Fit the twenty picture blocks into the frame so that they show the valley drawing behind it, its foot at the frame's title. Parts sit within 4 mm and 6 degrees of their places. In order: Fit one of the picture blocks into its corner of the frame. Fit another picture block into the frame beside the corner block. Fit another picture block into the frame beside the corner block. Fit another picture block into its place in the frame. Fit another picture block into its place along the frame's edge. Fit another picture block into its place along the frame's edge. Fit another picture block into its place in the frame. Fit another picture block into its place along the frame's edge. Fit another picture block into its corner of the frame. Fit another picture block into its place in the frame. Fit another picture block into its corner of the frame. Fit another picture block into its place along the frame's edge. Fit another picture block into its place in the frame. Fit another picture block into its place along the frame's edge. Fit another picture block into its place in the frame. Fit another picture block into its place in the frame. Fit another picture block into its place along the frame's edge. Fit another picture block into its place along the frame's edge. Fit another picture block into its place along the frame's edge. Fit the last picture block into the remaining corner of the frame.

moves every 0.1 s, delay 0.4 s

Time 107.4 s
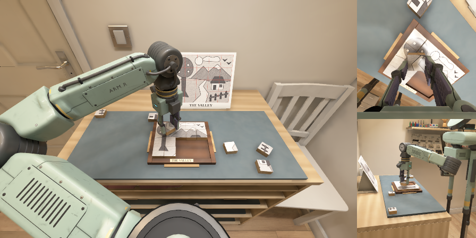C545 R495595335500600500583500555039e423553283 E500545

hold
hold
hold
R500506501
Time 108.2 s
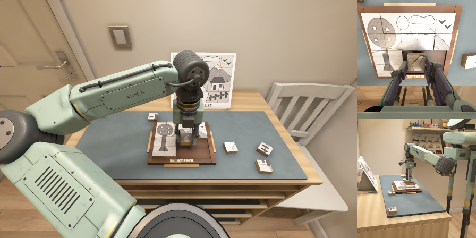C545 R508597324500600500600500500039e426554290 E500545

R500506502500500500510
R500502501501500500507
hold
hold
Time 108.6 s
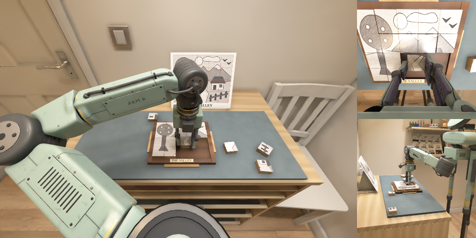C545 R508602325500600500600500500039e426557291 E500545

R500499500500500501500
R501496500500500508500e513480510
R502493500500500515500e523466518
R499494500500500512500
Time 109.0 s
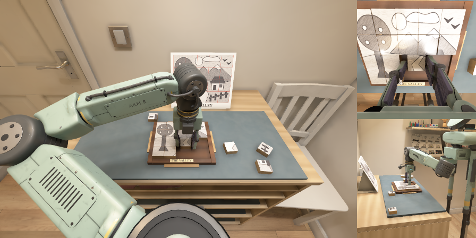C545 R508604325500600500600500500046e426558291 E500545

R493498501
R487500501
R487500501500500500500
R492500500
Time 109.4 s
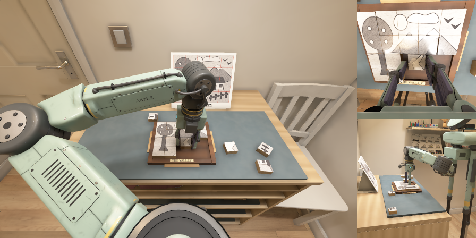C545 R509602325489599500599511500046e430551295 E500545

hold
hold
hold
R503495500
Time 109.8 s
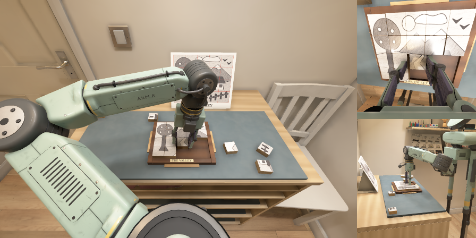C545 R505602325486599500599514500046e429551293 E500545

R504490501500499500500
R499490506500493500500e503491499
R491492512500486499500e498493493
R480495522500474497500e494496487
R471497532501462496500e492497484
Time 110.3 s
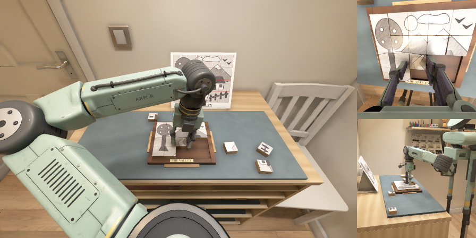C545 R504601325486599500599514500046e429551293 E500545

R466499539502455496500e492497485
R464500541503453497500e494496487
R464501540503453497500e496497490
R464502540504453497500e498497493
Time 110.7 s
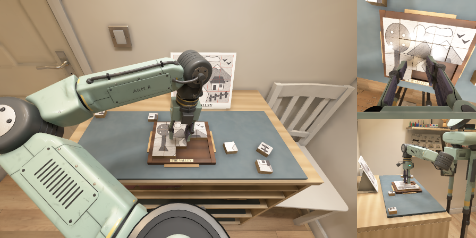C545 R501598330488599498597513520046e429548290 E500545

R464503540505453498500e499496495
R466503538505456499500e501496499
R475503529504467500500e502497502
R484502519503479501500
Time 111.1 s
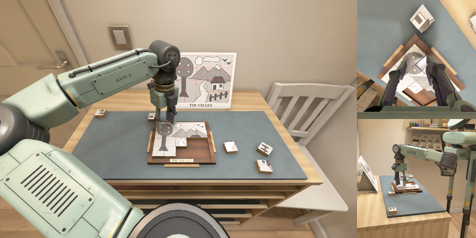C545 R486598346496600494565507576046e426547285 E500545

R493501508502490501500
R498500503
hold
hold
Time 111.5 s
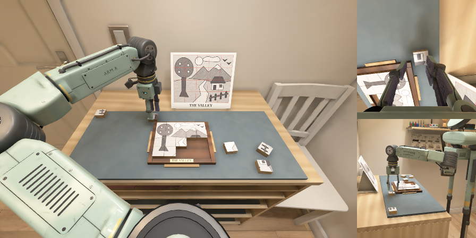C545 R473599361500600499510501599046e427546285 E500545

hold
hold
R501507499
R501514499
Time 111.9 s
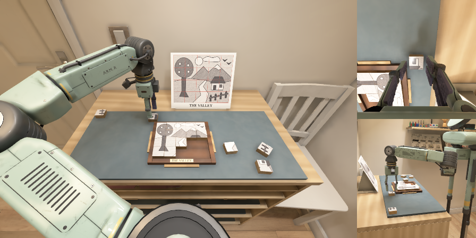C545 R471599364500600500501500600046e427546285 E500545

R500517500
R500515500500500499485
R500510500
R500504500500500500500e501498500
R500500500
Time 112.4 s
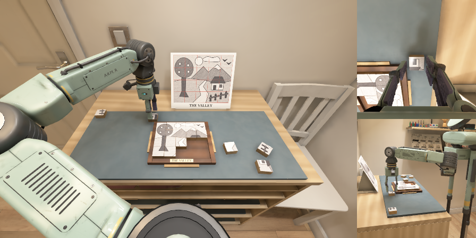C545 R471601363499600500501500600046e426547285 E500545

hold
hold
R500498500
R500488500
